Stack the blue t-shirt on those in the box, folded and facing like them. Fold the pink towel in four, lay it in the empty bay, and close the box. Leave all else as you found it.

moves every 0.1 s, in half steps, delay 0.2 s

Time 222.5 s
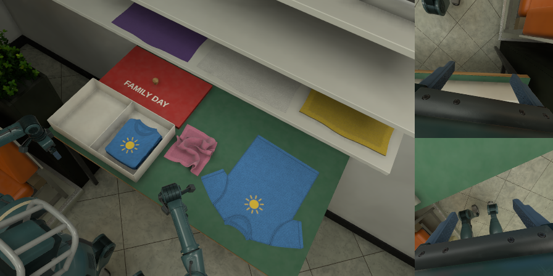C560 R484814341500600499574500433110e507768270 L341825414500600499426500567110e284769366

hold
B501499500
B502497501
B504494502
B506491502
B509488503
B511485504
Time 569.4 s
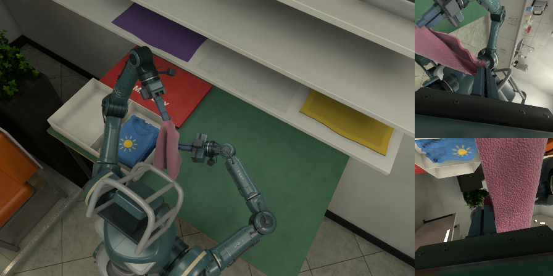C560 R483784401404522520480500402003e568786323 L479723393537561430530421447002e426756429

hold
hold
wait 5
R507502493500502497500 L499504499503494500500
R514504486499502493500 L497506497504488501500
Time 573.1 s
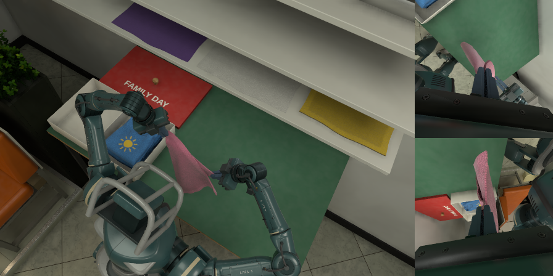C560 R523780367442578525459498409003e578758284 L478743391537593507590463522002e408738418

R514478483496506487500 L499516499496474513500e499482484
R513478485495504486500 L497516500497474511500
R513478488495504486500 L497516500494472508500
R512478489495504486500 L497516500490474507500
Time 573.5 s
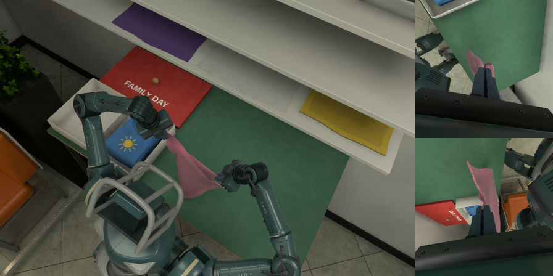C560 R527775363451584524455500411003e576754282 L478747390526596511587472540002e408734415

R510476487495506486500 L499518499489474505500
R509474486495506486500 L500518500487474504500
R507472487495506486500 L499518499486474503500
R506472489495504486500 L499518499486474503500
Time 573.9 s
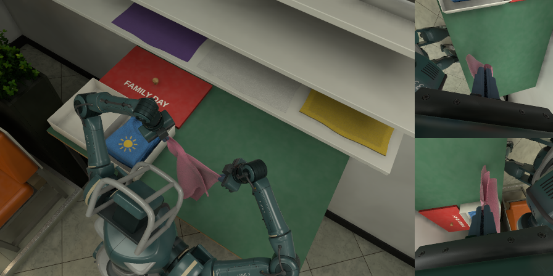C560 R529770360461589522452501412003e574749282 L477750390519598509579480558002e409734415

R506470489495504486500 L499518499486472503500
R506470489495504486500 L500518500487474504500e490502501
R504472490495504486500 L500516500489478503500
R502476493497504489500 L499514499490480501500
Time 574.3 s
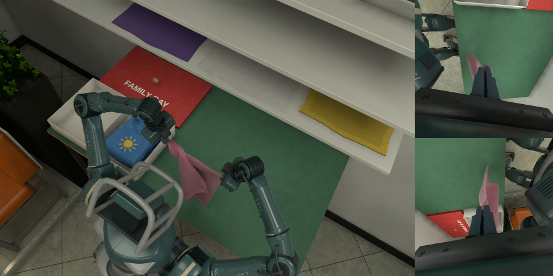C560 R531764358472594520450503414003e571744283 L477754390516599502566488575002e408735416

R500484494497504491500 L499512499493484501500
R501488496 L500508500496490501500
hold
hold
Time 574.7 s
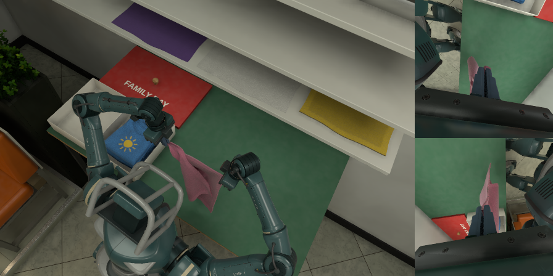C560 R531759356480596518448505415003e568739284 L477758390515599497554494584002e407736416

hold
hold
hold
hold
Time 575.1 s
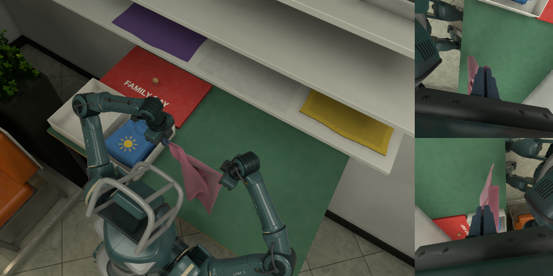C560 R531758356481597517447505415003e568739284 L477758390515599496553495585002e407736416

hold
hold
hold
hold
